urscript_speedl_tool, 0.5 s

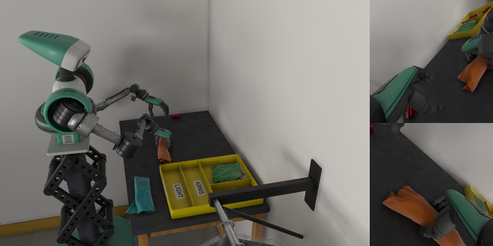R -135 1048 1710, 5 100 2, 97 -5 24, 40, tips 18 4 124, 21 62 127, 3 56 128, -12 57 122, -29 52 110. L -177 947 1895, 23 97 -5, -95 23 18, 66, tips 15 -6 124, 21 -88 125, 4 -88 125, -12 -88 122, -27 -90 109. Base. Camera 1069, -1 47 88, 100 3 0

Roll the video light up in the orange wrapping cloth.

speedl(in_tool([0.000, 0.001, -0.011, 0.00, 0.00, 0.00]), a=5) # right
rq_move(190) # right
set_thumb([0.000, 0.000, 0.000]) # right
set_index([0.000, 0.000, 0.000]) # right
set_middle([0.000, 0.000, 0.000]) # right
set_ring([0.000, 0.000, 0.000]) # right
set_little([0.000, 0.000, 0.000]) # right
speedl(in_tool([0.000, 0.000, 0.000, 0.00, 0.00, 0.00]), a=5) # left
rq_move(78) # left
set_thumb([0.000, 0.000, 0.000]) # left
set_index([0.000, 0.000, 0.000]) # left
set_middle([0.000, 0.000, 0.000]) # left
set_ring([0.000, 0.000, 0.000]) # left
set_little([0.000, 0.000, 0.000]) # left
set_base([0.000, 0.000, 0.000])
